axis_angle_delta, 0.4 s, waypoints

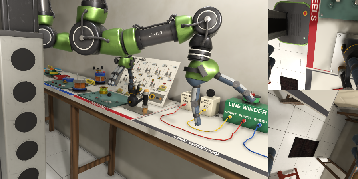R 235 -555 185, 19 -55 -82, 46 -68 56, 126, tips 0 -75 146, 12 74 147, -12 74 147. L 393 10 137, -21 0 -98, 98 -1 -21, 126, tips 0 71 147, 12 -74 147, -12 -73 147. Base. Camera -328 -746 338, 72 67 -21, 69 -72 7

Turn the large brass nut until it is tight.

right position: 0.0 0.0 0.0; index: 0.0 0.0 0.0; middle: 0.0 0.0 0.0
left position: 1.4 1.2 0.0; rotation: 0.23 0.15 0.96 0.4; thumb: 0.0 0.4 -0.1; index: 0.0 0.0 0.0; middle: 0.0 0.0 0.0
base: 0.0 0.0 0.0
